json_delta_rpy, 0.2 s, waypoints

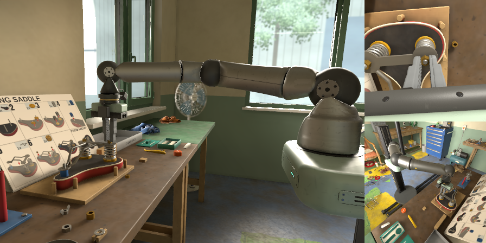R 708 -2 129, 0 0 -100, -100 -2 0, 12. Base. Camera 270 707 313, 24 -96 -15, -97 -25 3

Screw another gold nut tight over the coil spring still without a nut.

{"arm": {"position": {"x": -0.2, "y": 0.2, "z": 0.9}, "rotation": {"roll": 0.0, "pitch": 0.0, "yaw": -51.3}, "grip": 0.08}, "base": {"forward": 0.0, "left": 0.6, "turn_left": 0.0}}
